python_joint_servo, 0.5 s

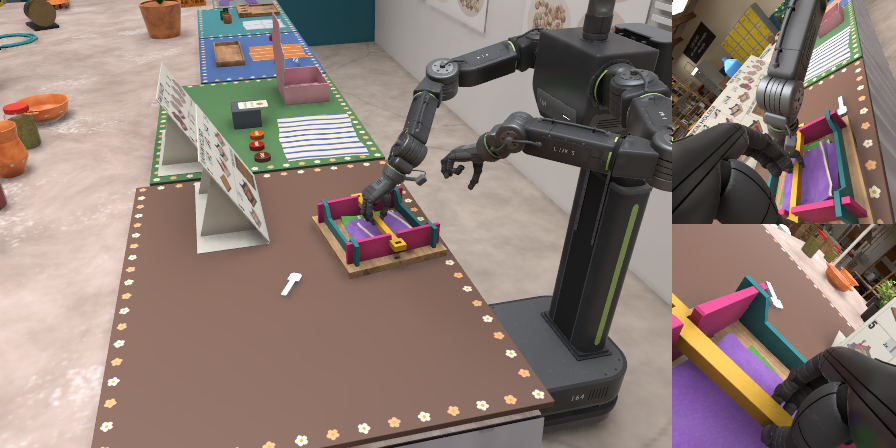R joints 81 2 -109 61 52 -48 70, 635 54 62, 3 -1 -100, 98 20 3, 11, tips 13 25 104, 20 49 106, 5 48 105, -8 36 47, -18 35 43. L joints 77 73 -78 121 94 -44 -11, 471 193 229, 10 -15 -98, -57 80 -18, 50, tips 13 -8 104, 20 -70 105, 5 -71 105, -8 -33 56, -18 -33 50. Torso joints 740. Base. Camera 996 1319 851, -17 -84 -52, -98 21 -2
right.servo_j([1.408, 0.043, -1.908, 1.057, 0.907, -0.837, 1.217])
right.gripper.move(0.011)
right.move_thumb(0.013, 0.025, 0.104)
right.move_index(0.020, 0.049, 0.106)
right.move_middle(0.005, 0.048, 0.105)
right.move_ring(-0.008, 0.036, 0.047)
right.move_little(-0.018, 0.035, 0.043)
left.servo_j([1.338, 1.276, -1.364, 2.103, 1.647, -0.773, -0.199])
left.gripper.move(0.050)
left.move_thumb(0.013, -0.008, 0.104)
left.move_index(0.020, -0.070, 0.105)
left.move_middle(0.005, -0.071, 0.105)
left.move_ring(-0.008, -0.033, 0.056)
left.move_little(-0.018, -0.033, 0.050)
torso.move(0.740)
base.move(0.000, 0.000, 0.000)

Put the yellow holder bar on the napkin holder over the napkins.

right.servo_j([1.404, 0.041, -1.907, 1.051, 0.908, -0.835, 1.214])
right.gripper.move(0.015)
right.move_thumb(0.013, 0.024, 0.104)
right.move_index(0.020, 0.051, 0.106)
right.move_middle(0.005, 0.051, 0.105)
left.servo_j([1.339, 1.276, -1.364, 2.102, 1.648, -0.773, -0.200])
left.move_middle(0.005, -0.070, 0.105)
left.move_little(-0.017, -0.033, 0.049)
